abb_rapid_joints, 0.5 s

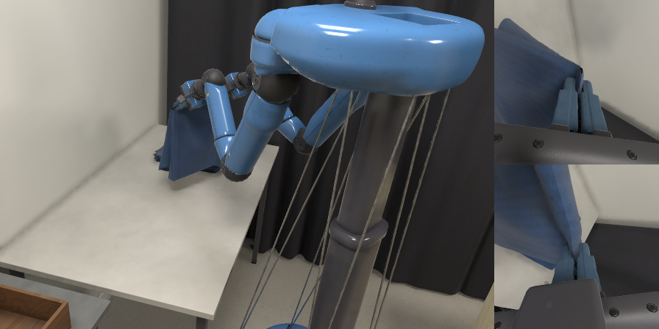R joints -11 23 111 -4 -84 -86, 672 -118 408, 77 7 -64, 64 6 77, 7. L joints -18 22 113 -18 -87 -74, 650 102 407, 76 7 -64, 64 6 77, 7. Torso joints 812. Base. Camera -592 962 945, 63 -63 -45, -67 -74 10
T_ROB_R: MoveAbsJ [-10.9,22.9,111.4,-4.3,-84.1,-85.8], vmax, fine, tool0;
T_ROB_R: g_MoveTo 7.5;
T_ROB_L: MoveAbsJ [-18.1,21.7,113.3,-17.9,-87.4,-73.7], vmax, fine, tool0;
T_ROB_L: g_MoveTo 7.0;
Set_torso [811.6];
Set_base [0.0,0.0,0.0];

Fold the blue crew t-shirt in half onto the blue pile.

T_ROB_R: MoveAbsJ [-9.9,23.7,110.2,-2.0,-83.8,-88.5], vmax, fine, tool0;
T_ROB_R: g_MoveTo 4.9;
T_ROB_L: MoveAbsJ [-19.0,21.9,113.1,-20.0,-88.1,-71.2], vmax, fine, tool0;
T_ROB_L: g_MoveTo 6.0;
